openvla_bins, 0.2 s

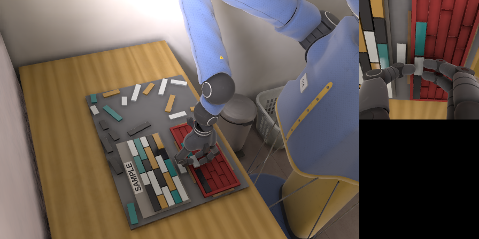R 54 147 1189, -9 64 77, 91 -25 32, 14, tips 0 -19 158, 15 17 160, -15 17 160. Base. Camera 1033, 9 -64 -76

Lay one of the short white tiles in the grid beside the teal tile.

127 131 130 128 129 129 0 128 128 128 128 128 128 128 128 128 128 128 128
